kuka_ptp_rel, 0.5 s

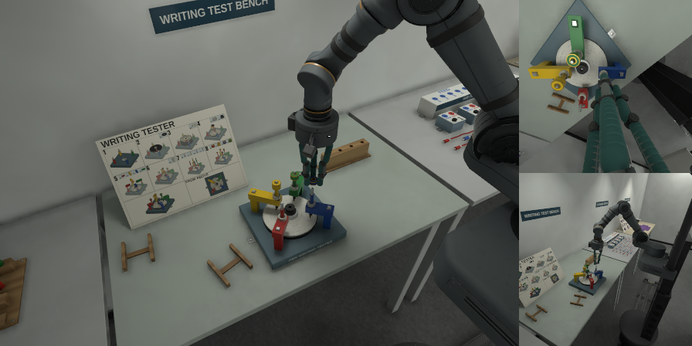R joints 7 -44 33 109 -11 44 26, 500 195 204, -1 0 -100, -1 -100 0, 24. Torso joints 865. Base. Camera -19 559 786, 70 -28 -66, -43 -90 -7

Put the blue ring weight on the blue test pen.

PTP_REL {A1 -0.29, A2 -0.76, A3 0.19, A4 1.15, A5 -0.01, A6 -1.98, A7 2.06}
GRIP(19.5)
